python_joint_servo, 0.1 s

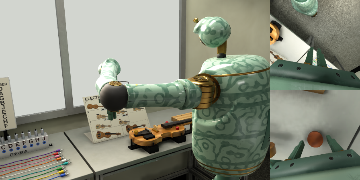R joints 65 89 -104 72 -89 57 -35, 271 -667 35, -1 0 -100, -6 -100 0, 76. L joints 104 63 -87 114 140 -122 98, 419 299 314, -1 0 -100, -7 100 0, 13. Torso joints 372. Base. Camera -299 1100 684, 58 -78 -23, -81 -59 -3
right.servo_j([1.133, 1.551, -1.807, 1.250, -1.562, 0.994, -0.609])
right.gripper.move(0.076)
left.servo_j([1.813, 1.093, -1.518, 1.985, 2.442, -2.121, 1.704])
left.gripper.move(0.013)
torso.move(0.372)
base.move(0.000, 0.000, 0.000)

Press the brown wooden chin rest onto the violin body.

right.servo_j([1.108, 1.528, -1.819, 1.219, -1.506, 0.956, -0.620])
